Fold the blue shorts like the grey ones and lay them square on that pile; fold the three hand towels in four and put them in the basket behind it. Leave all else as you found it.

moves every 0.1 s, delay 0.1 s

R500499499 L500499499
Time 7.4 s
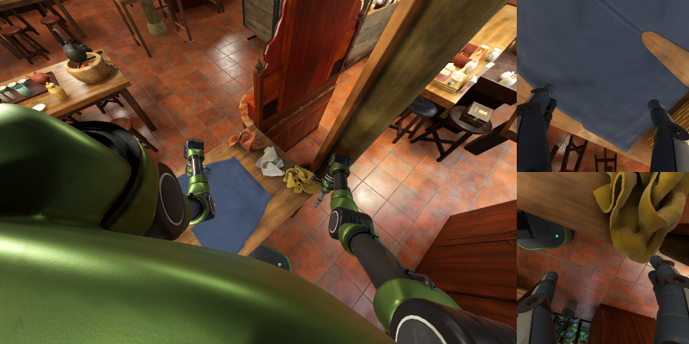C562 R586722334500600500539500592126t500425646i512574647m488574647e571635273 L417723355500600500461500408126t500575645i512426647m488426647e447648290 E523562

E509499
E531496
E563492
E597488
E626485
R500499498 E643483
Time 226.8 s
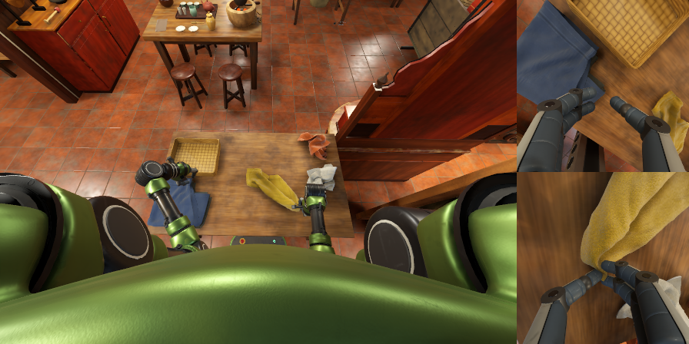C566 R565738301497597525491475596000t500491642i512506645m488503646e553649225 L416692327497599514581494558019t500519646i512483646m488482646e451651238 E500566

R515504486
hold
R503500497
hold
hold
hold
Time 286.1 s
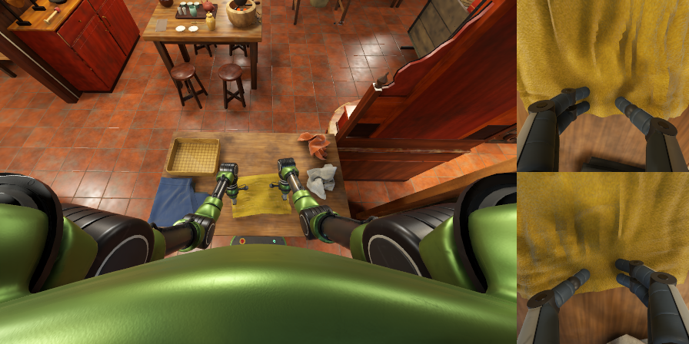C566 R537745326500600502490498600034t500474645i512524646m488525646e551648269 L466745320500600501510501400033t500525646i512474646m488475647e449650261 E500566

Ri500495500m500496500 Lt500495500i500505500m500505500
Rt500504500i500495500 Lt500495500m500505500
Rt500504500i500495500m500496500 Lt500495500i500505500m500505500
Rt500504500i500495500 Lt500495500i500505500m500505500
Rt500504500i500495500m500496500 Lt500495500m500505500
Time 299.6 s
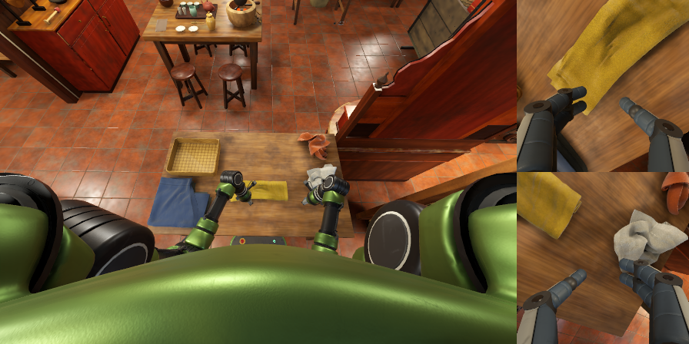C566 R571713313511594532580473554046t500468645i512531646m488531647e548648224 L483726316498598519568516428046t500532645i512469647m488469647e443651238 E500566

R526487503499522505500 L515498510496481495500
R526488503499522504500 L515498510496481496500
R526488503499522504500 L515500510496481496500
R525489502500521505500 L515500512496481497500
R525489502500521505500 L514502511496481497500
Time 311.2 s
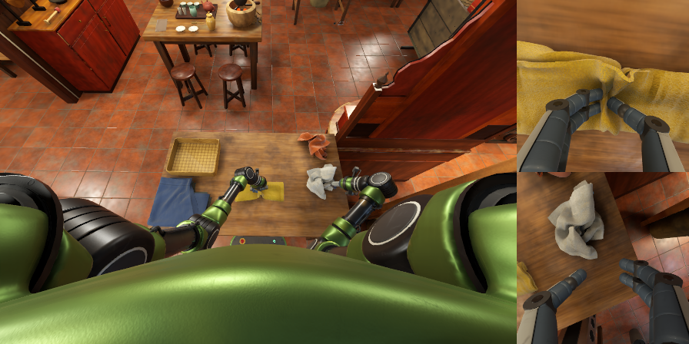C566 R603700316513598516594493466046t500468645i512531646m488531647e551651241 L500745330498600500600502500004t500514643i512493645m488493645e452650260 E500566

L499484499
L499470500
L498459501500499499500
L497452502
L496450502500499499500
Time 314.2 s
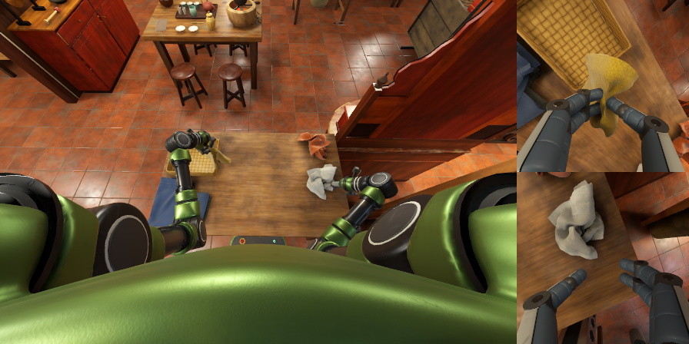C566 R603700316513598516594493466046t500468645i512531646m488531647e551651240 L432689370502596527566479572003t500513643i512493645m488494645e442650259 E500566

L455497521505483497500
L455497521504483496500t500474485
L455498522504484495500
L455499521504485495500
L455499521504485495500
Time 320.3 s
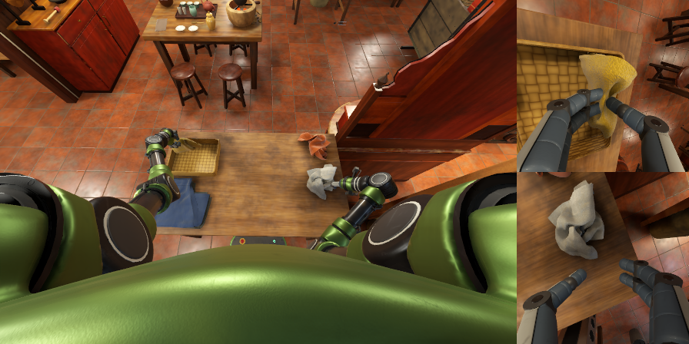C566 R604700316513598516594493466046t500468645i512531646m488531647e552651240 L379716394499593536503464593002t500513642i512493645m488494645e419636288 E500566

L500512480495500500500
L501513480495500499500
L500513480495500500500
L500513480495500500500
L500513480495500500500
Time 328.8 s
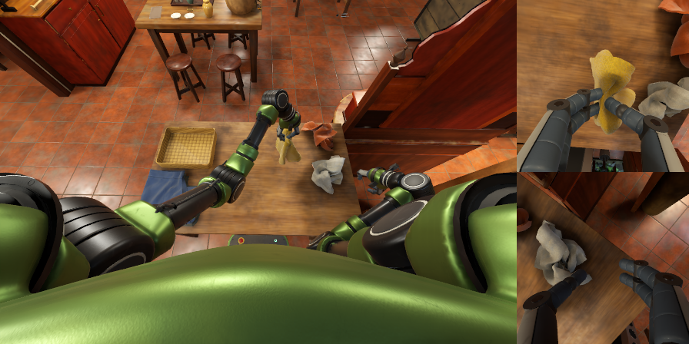C566 R621677316515597519566505425046t500468645i512531646m488531647e556651245 L533667370500600499600500501000t500511641i512493646m488494645e474630296 E500566

hold
hold
hold
hold
hold
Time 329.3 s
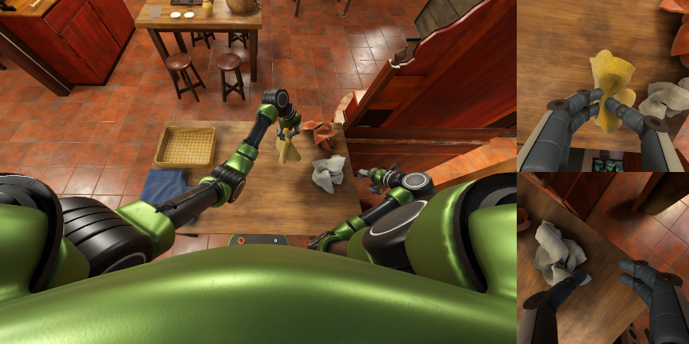C566 R621677316515597519566505425046t500468645i512531646m488531647e557651245 L533667370500600499600500501000t500511641i512493646m488494645e474630296 E500566

hold
hold
hold
hold
hold
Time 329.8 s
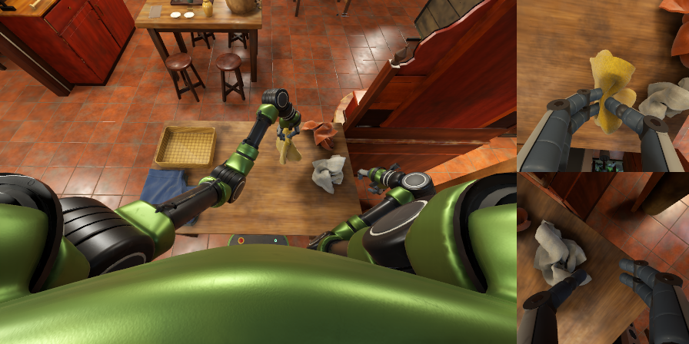C566 R621677316515597519566505425046t500468645i512531646m488531647e557651245 L533667370500600499600500501000t500510641i512493646m488494645e474630296 E500566

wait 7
L498503499
L498508499
L497516500501501500500
L497521501
L495524502
L492523502
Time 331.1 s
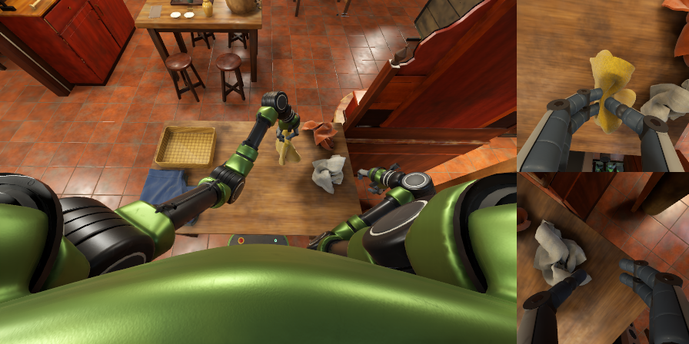C566 R621677316515597519566505425046t500468645i512531646m488531647e557651245 L533672370500600500600500501000t500510641i512493646m488494646e473631295 E500566

L487521502501501499500
L482517502501501497500
L478514502501502496500
L475511502500502495500
L474510501500502495500
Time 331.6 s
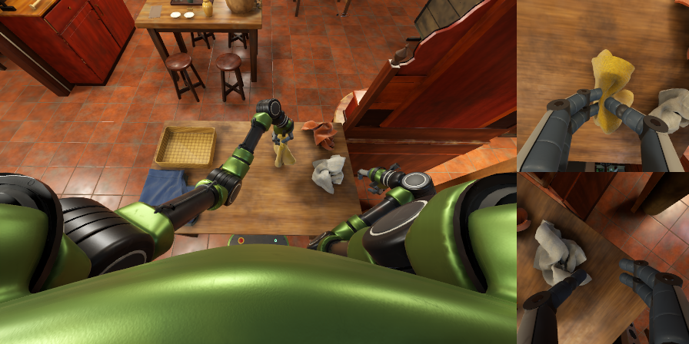C566 R621677316515597519566505425046t500468645i512531646m488531647e557651245 L527680372503600501600497500000t500511641i512493646m488494645e469634294 E500566

L475510502500502495500
L476512502500502495500
R499499499 L477513502500502495500
L477515501501502495500
L478516501501501495500
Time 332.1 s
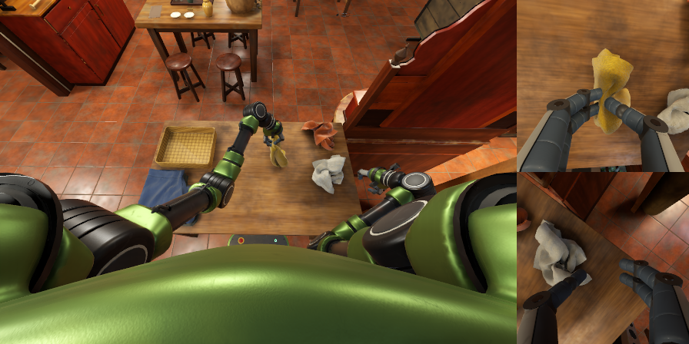C566 R621677316515597519566505425046t500468645i512531646m488531647e557651245 L517685373510599500599490497000t500511641i512493646m488494645e463636292 E500566

L478517501501501495500
L479517502500501495500
L479517502500501494500
L479517501500501494500
L479517501500501494500
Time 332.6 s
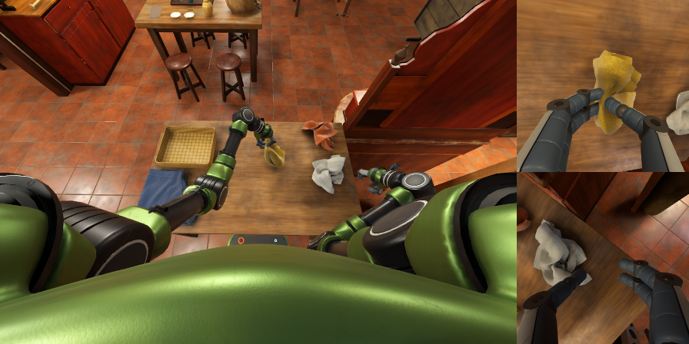C566 R621677316515597519566505425046t500468645i512531646m488531647e557651246 L510692374517599501599483496000t500511641i512493646m488494645e459638291 E500566

L479517501501502495500
L479517502501502494500
L480518502501502494500
L480518502500501494500
L480517503501502495500
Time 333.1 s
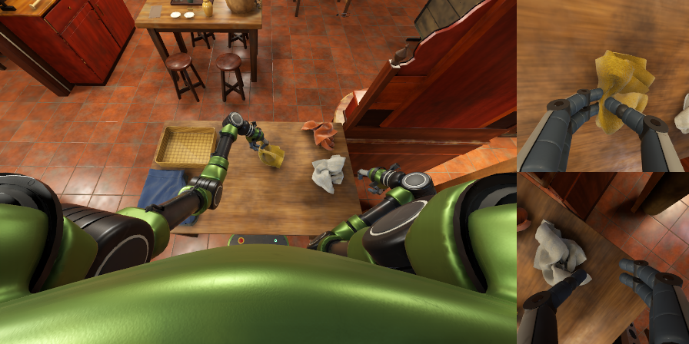C566 R621677316515597519566505425046t500468645i512531646m488531647e557651246 L502700375525597501597475494000t500511641i512493645m488494645e454638291 E500566

L480517503501502495500
L481517504501502494500
L483515503501502495500
L486511502501502496500
L492506501
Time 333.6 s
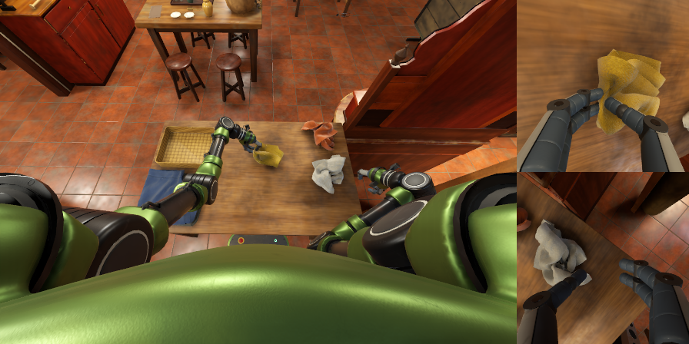C566 R621677316515597519566505425046t500468645i512531646m488531647e557651245 L494707376532595501594468492000t500511641i512493645m488494645e451637294 E500566

hold
L499500499500500499500
hold
L499499499
hold
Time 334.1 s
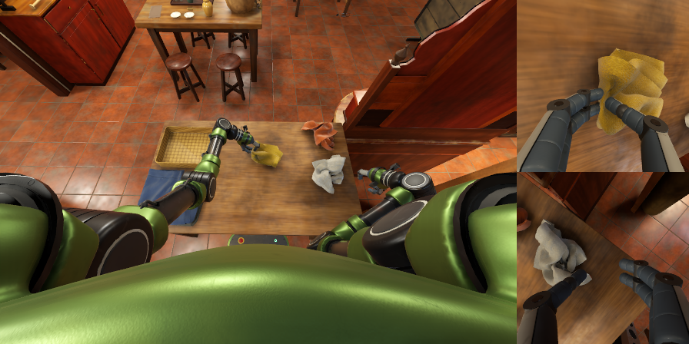C566 R621677316515597519566504425046t500468645i512531646m488531647e557651245 L492709377535594501593466491000t500511641i512493645m488494645e450636296 E500566

hold
hold
L498499499
hold
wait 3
B501504500
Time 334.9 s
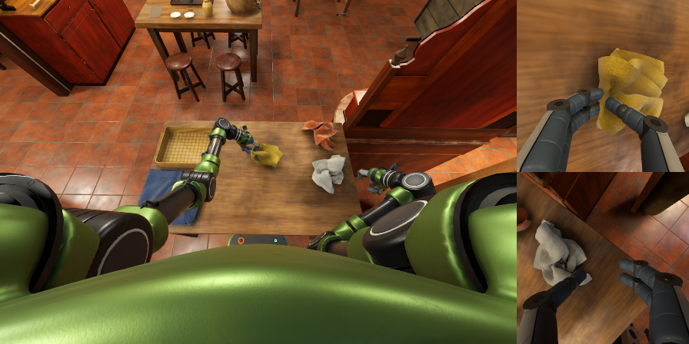C566 R621677316515597519566504425046t500468645i512531646m488531647e557651245 L492709377535594501593466491000t500511641i512493645m488494645e450636296 E500566

B503515500
B505531500
B508545501
B509554501
B510556501
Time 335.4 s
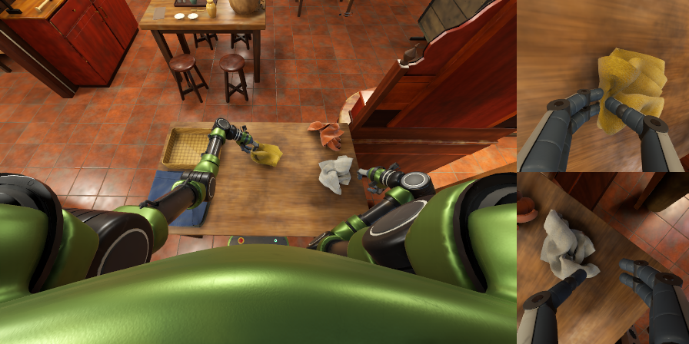C566 R620677316515597519566505425046t500468645i512531646m488531647e555651246 L490709377534594501594466491000t500511641i512493645m488494645e448636296 E500566

B509552501
B508542501
B505527500
hold
hold
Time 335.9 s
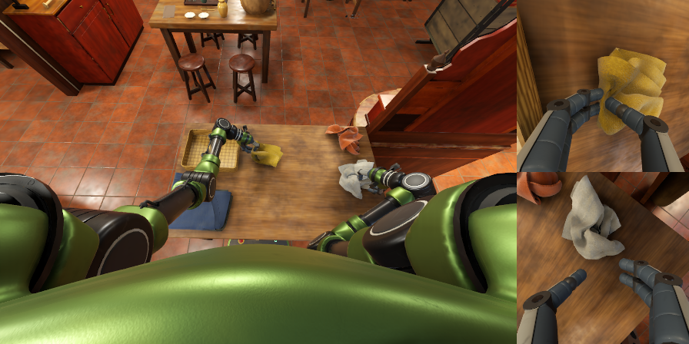C566 R623677315516597519566504425046t500468645i512531646m488531647e560651245 L494709376535594501593465491000t500511641i512493645m488494645e453636295 E500566

hold
hold
hold
hold
hold
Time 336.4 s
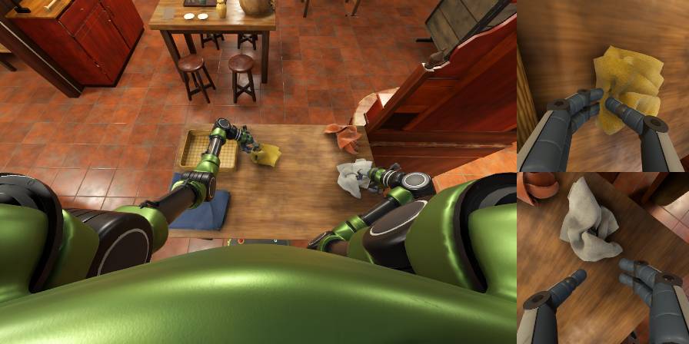C566 R621677316515597519566504425046t500468645i512531646m488531647e557651245 L492709377535594501593466491000t500511641i512493645m488494645e449636296 E500566

hold
hold
hold
hold
hold
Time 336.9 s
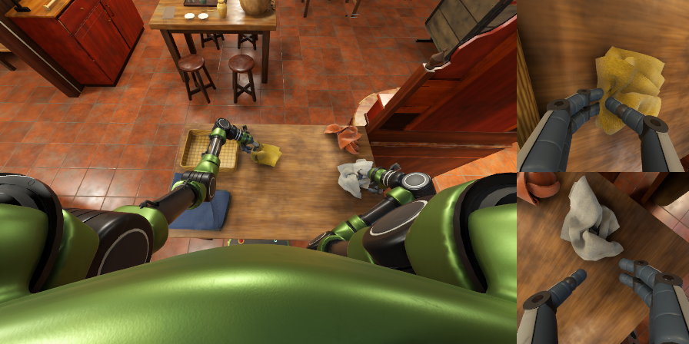C566 R621677316515597519566505425046t500468645i512531646m488531647e556651246 L492709377534594501593466491000t500511641i512493645m488494645e449636296 E500566

hold
L498501499500500503500
L497503499500500506500
L496504499500501508500
L496505499500501508500
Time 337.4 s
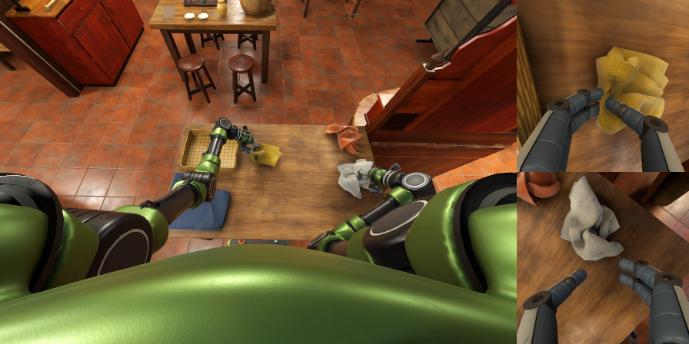C566 R621677316515597519566504425046t500468645i512531646m488531647e557651245 L491710377530596501595471490000t500511641i512493645m488494645e450636296 E500566

L496503500500501506500
hold
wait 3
Lt500480489i500519490m500520489
Lt500494497i500503496m500504496
Lt500512503i500486501m500485501
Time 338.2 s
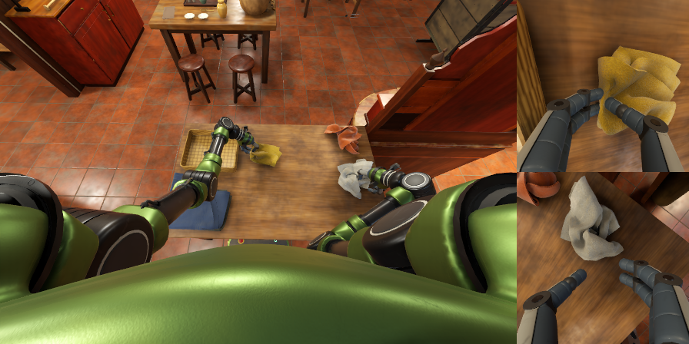C566 R621677316515597519566504425046t500468645i512531646m488531647e557651245 L490711377525597500596476490000t500511641i512493645m488494646e451635296 E500566

Lt500518504i500479501m500479501
Lt500520504i500479501m500478501
Li500486501m500486501
L500499499500499500500t500504501i500495500m500495500
hold
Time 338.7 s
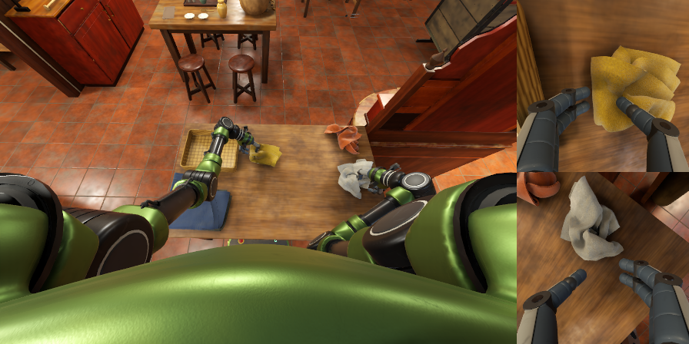C566 R621677316515597519566504425046t500468645i512531646m488531647e557651245 L490711377525597500596476490042t500530645i512471646m488471647e451635296 E500566

Li500501500
Lt500499500
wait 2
L498498499500500501500
L496494498500500503500
L493488498500500505500
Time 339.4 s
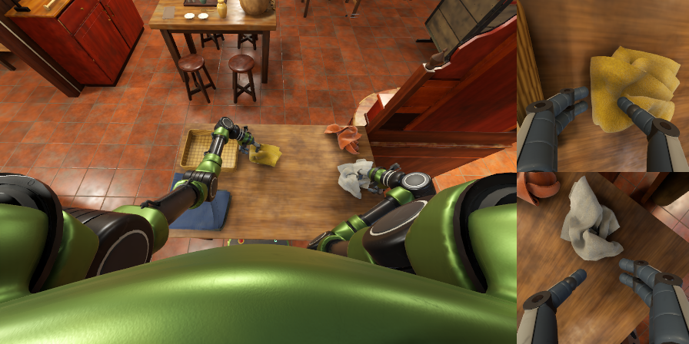C566 R621677316515597519566504425046t500468645i512531646m488531647e557651245 L490711377524597500597476491041t500529646i512472646m488471647e451636296 E500566

L492482498500499506500
L490478498499498507500
L490475498499498508500
L489474498500497507500
L488475497500497507500
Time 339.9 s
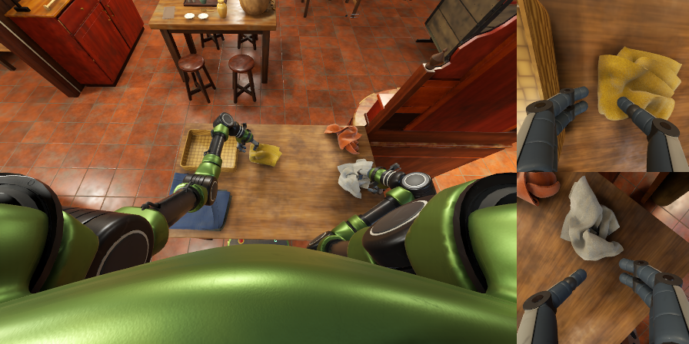C566 R621677316515597519566504425046t500468645i512531646m488531647e557651245 L487704377516599500598484492041t500529646i512472646m488471647e451637293 E500566

L486477495500495506500
L484478494499493505500
L483479493499492504500
L482479492499491504500
L482479492500491504500
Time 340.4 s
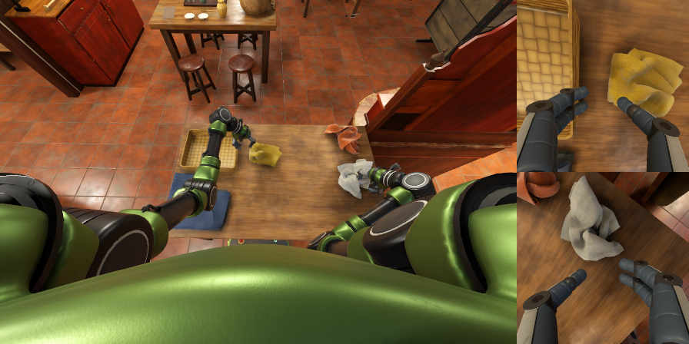C566 R621677316515597519566504425046t500468645i512531646m488531647e557651245 L481695375508600500600492500041t500529646i512472646m488471647e450640289 E500566

L482480491499491504500
L482480492499492504500
L482480492499492503500
L484482492500493503500
L486485493500493503500
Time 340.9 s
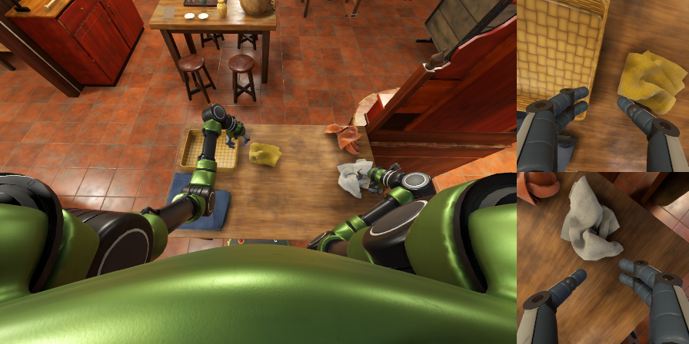C566 R621677316515597519566504425046t500468645i512531646m488531647e557651246 L473686372502600500599498513041t500529646i512472646m488471647e448643284 E500566

L490489495
hold
hold
hold
hold
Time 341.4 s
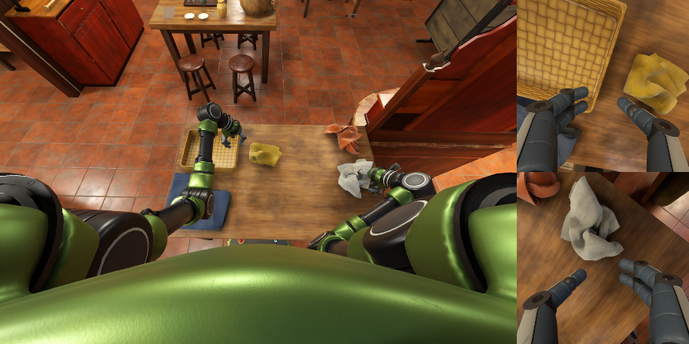C566 R621677316515597519566504425046t500468645i512531646m488531647e557651246 L470682370500600500598500518041t500529646i512472646m488471647e448643282 E500566

R491500504500499501500t500495500i500505500m500505500
R480502510500497503500
R465504519500494505500
R454506525500492507500
R447507529500491508500
R445507531500491508500
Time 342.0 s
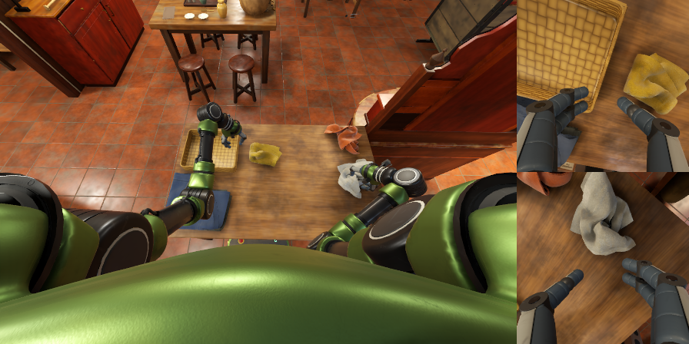C566 R612679321510598519569507428055t500463645i512535646m488535647e556651245 L470682370500600500598500518041t500529646i512472646m488471647e448643283 E500566

R444507531500490508500
R444507532500490509500
R444507531500490509500
R444507532500491509500
R444507532500491509500
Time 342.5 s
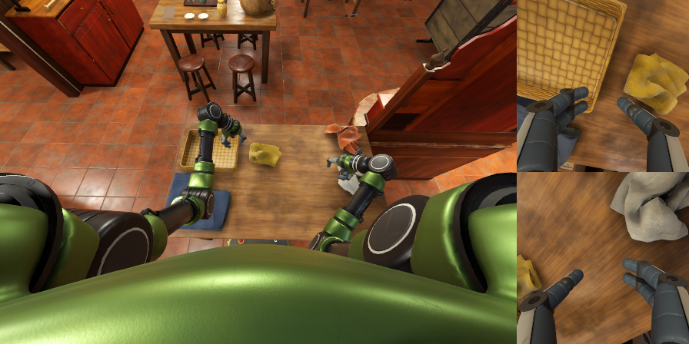C566 R587682335494598518578516439055t500463645i512536646m488536646e556651246 L470682370500600500598500518041t500529646i512472646m488471647e448643282 E500566

R444508532500490509500
R445508532500490510500
R445509532501489510500
R446510532501490509500
R446512533501490508500
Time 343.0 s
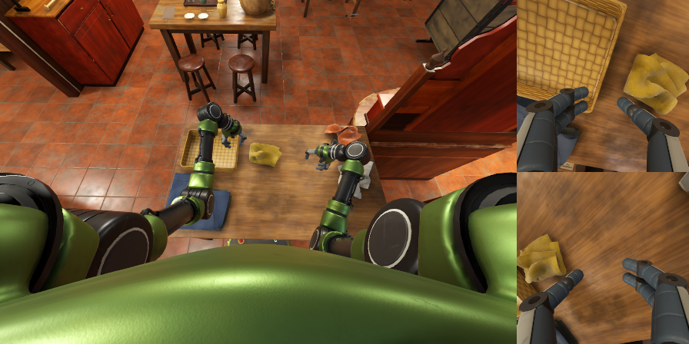C566 R566686348481597516583525449055t500463645i512536646m488536646e559651251 L470682370500600500598500518041t500529646i512472646m488471647e448643282 E500566

R446513534501492506500
R447516534501494504500
R448518534501495503500
R450521535501496502500
R451522535501495502500
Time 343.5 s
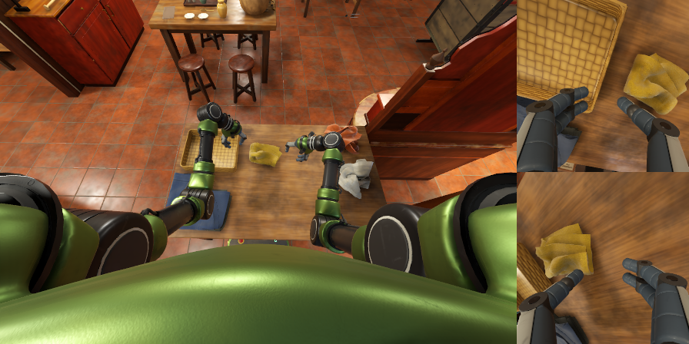C566 R541693363471595513586532459055t500463645i512536646m488536646e559649264 L470682370500600500598500518041t500529646i512472646m488471647e448643282 E500566

R453523534501495502500
R459520530501496502500
R468516523502497501500
R481509514
hold
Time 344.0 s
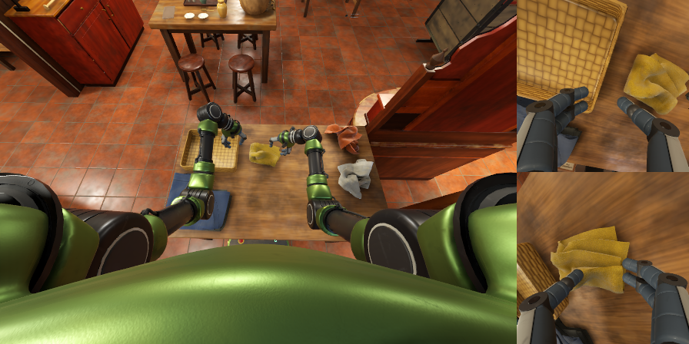C566 R524701375469594512587534465055t500463645i512536646m488536646e556646276 L470682370500600500598500518041t500529646i512472646m488471647e448643282 E500566

hold
hold
hold
hold
R502505500
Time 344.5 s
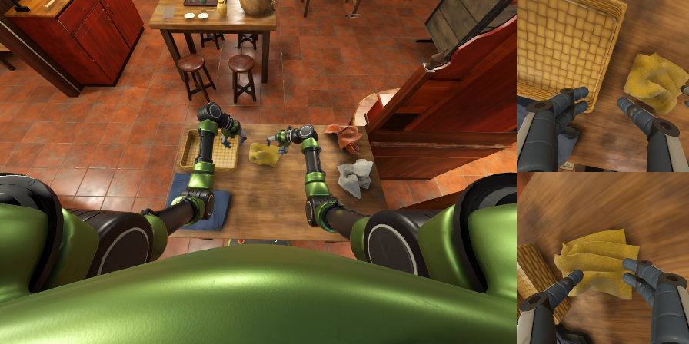C566 R523702376468594513587534465055t500463645i512536646m488536646e556645277 L470682370500600500598500518041t500529646i512472646m488471647e448643282 E500566

R504511500
R505515500
R506517500499500500500
R506516501
R506515501
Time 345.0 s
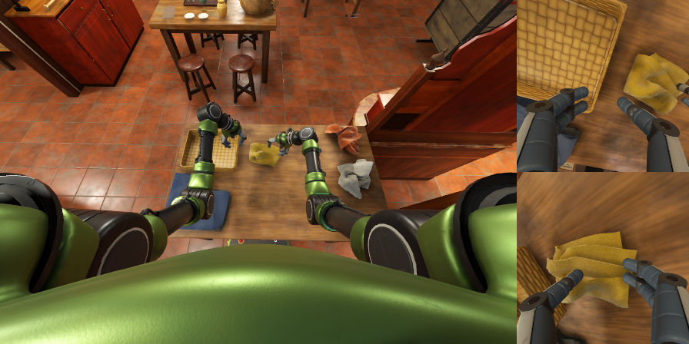C566 R524707377468594512587534465055t500463645i512536646m488536646e556645278 L470682370500600500598500518041t500529646i512472646m488471647e448643282 E500566

R504511501
hold
hold
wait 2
R500500498
R500502499
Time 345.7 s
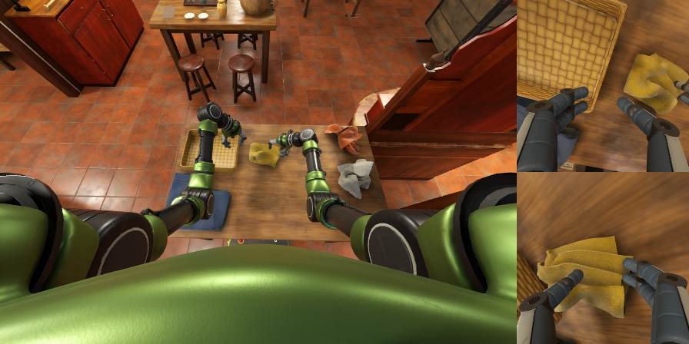C566 R526710377468594512587534465055t500463645i512536646m488536646e557644280 L470682370500600500598500518041t500529646i512472646m488471647e448643282 E500566

R500503499500500501500
R500504499
R500504499
R500504499501500500500
R500504499
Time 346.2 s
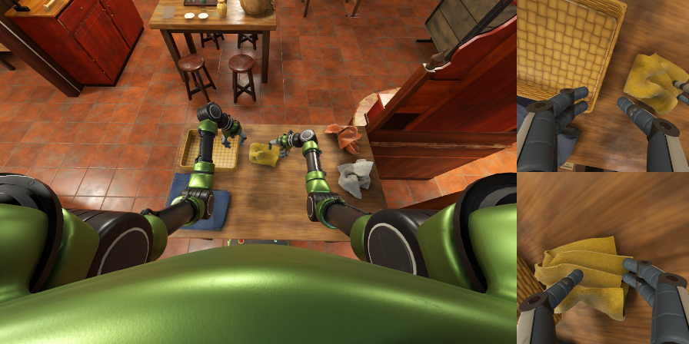C566 R526712377468594512587535465055t500463645i512536646m488536646e557644280 L470682370500600500598500518041t500529646i512472646m488471647e448643282 E500566

R500505499i500500501
R500505498
R500499499i500501501
Rm500502501
Rm500503501
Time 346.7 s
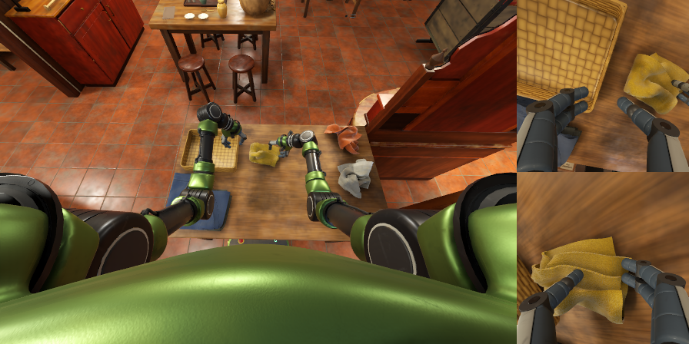C566 R526713378468594513587534465054t500463645i512534646m488534646e557644281 L470682370500600500598500518041t500529646i512472646m488471647e448643283 E500566

R499499499i500502501m500503501
hold
Ri500502500
R502500498i500502500
R505501496m500502500
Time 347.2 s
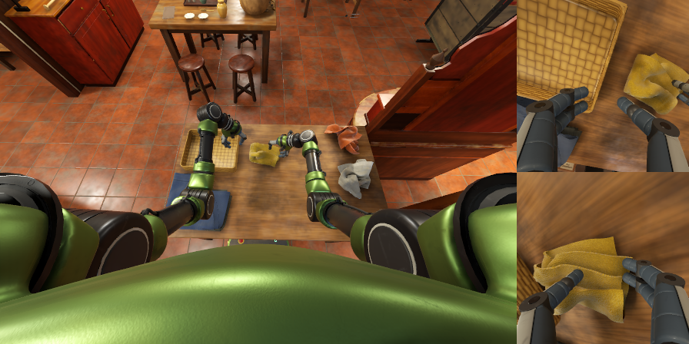C566 R526712377468594513587534465055t500463645i512536647m488536647e557644280 L470682370500600500598500518041t500529646i512472646m488471647e448643282 E500566

R511501493
R517501489
R522500487i500502500m500503500
R525500486
R526501486
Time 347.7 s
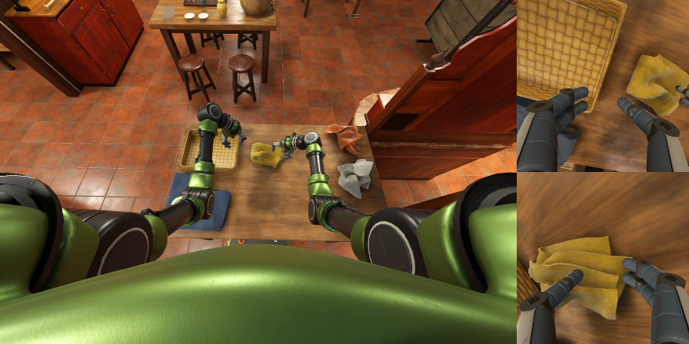C566 R531712374468594513587535465055t500463645i512535647m488536647e558645278 L470682370500600500598500518041t500529646i512472646m488471647e448643282 E500566

R526501485
R525501486
R525501485i500503500
R525501486
R525501485m500503501
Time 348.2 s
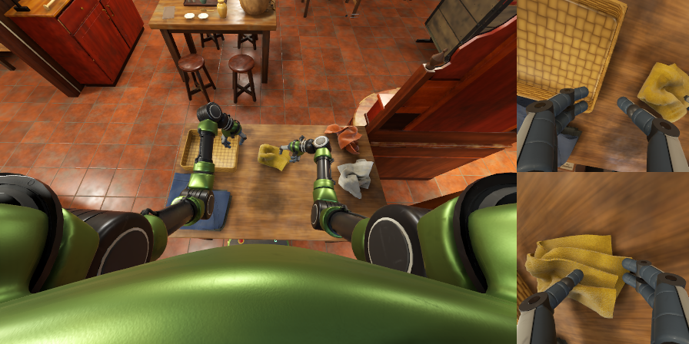C566 R542713369468594513587535465055t500463645i512535646m488535646e561647273 L470682370500600500598500518041t500529646i512472646m488471647e448643282 E500566

R526500486
R526501485i500504500m500504501
R524501486i500504501
R520501488
R514501492
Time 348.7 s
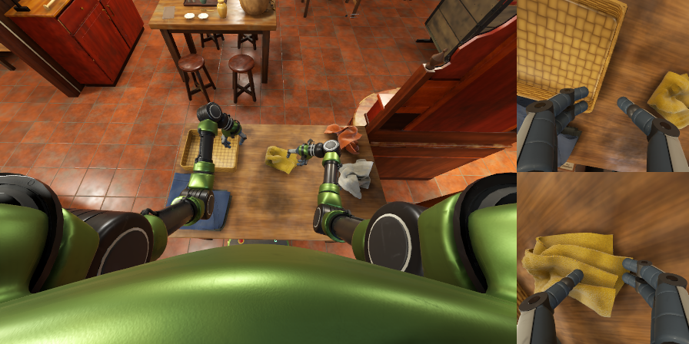C566 R552713364468594513587535466055t500463645i512536646m488535647e563648269 L470682370500600500598500518041t500529646i512472646m488471647e448643282 E500566

R508501495
hold
Rm500505500
hold
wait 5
R498501499m500504501 B500498500
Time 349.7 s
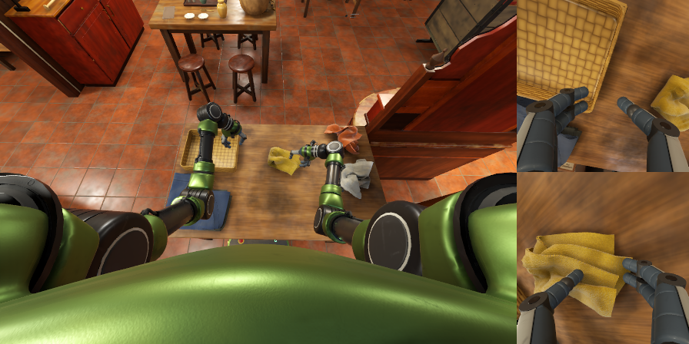C566 R554713362468594513587535466056t500463645i512536647m488536646e563648268 L470682370500600500598500518041t500529646i512472646m488471647e448643282 E500566

R496501498 B500496500
R495501498i500504501 B500495500
R493501498 B500494500
R491501499 B500492500
R488501499i500504500 B500490500
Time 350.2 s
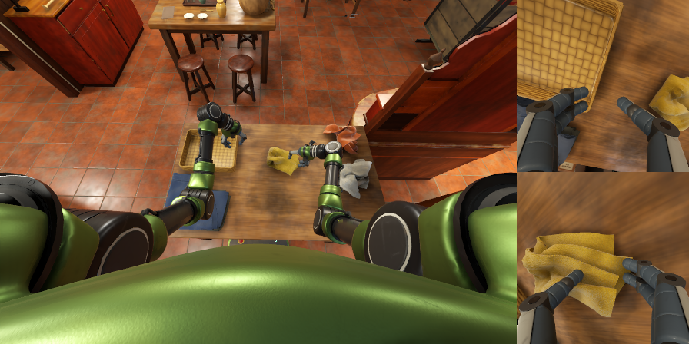C566 R553713362468594513587534465056t500463645i512536647m488536647e562648268 L470682370500600500598500518041t500529646i512472646m488471647e448643282 E500566

R487501499 B500488500
R486501499 B500487500
R484501499 B500486500
R482501499 B500486500
R481501499 B500485500
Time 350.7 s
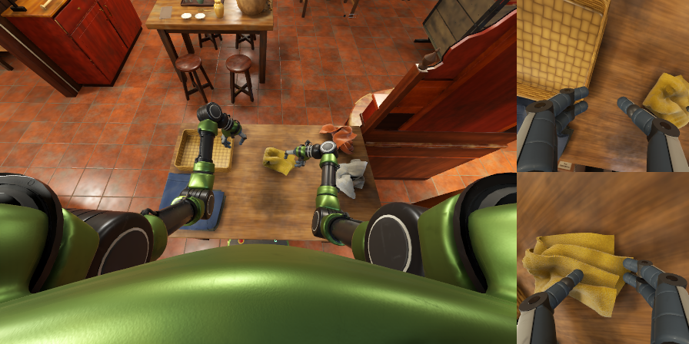C566 R547713362468594513587534465056t500463645i512537647m488536647e561649267 L470682370500600500598500518041t500529646i512472646m488471647e447643282 E500566

R480501499m500503500 B500484500
R479501499 B500483501
R478501499 B500483501
R478501499i500502500 B500483500
R477501499 B500483500
